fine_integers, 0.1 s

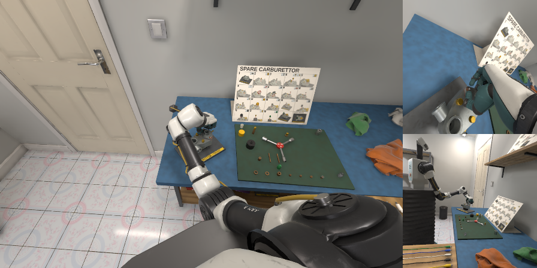R 542 -280 97, 2 -4 -100, 54 -84 5, 6, tips 17 31 107, 18 62 108, 6 43 74, -10 40 66, -21 39 59. Base. Head -26 49. Camera 68 -36 694, 58 -28 -76, -43 -90 0
54218,-28036,9708,29735,8660,178,639,1699,3133,10670,1803,6208,10818,632,4335,7409,-985,4016,6568,-2145,3890,5923,0,0,0,-4484,8511

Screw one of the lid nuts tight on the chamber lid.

54337,-28110,9719,27542,14208,356,623,1663,3086,10634,1800,6182,10814,627,4369,7372,-991,3999,6521,-2156,3896,5861,2,-3,-2,-4463,8507
